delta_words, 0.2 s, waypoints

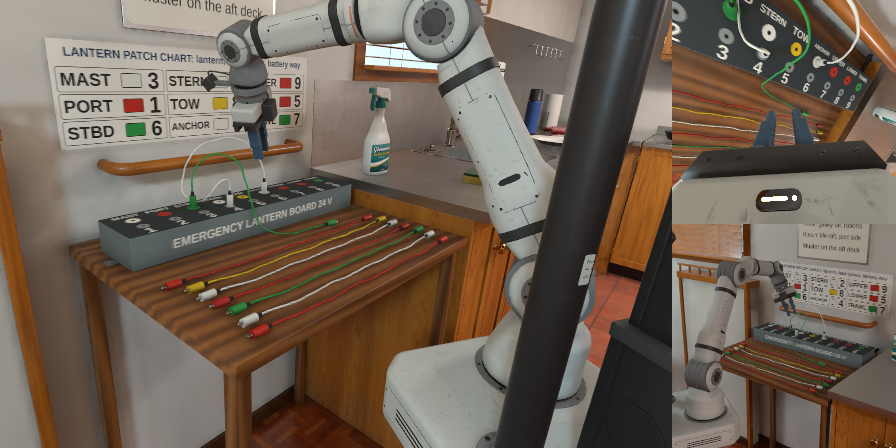R -152 179 957, 10 92 38, 18 -39 90, 23. Base. Camera 392, 2 33 94, 100 -6 0

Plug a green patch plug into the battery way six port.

R right 29 away 20 tipnear 1 ccw 6 tipright 8 B500500500
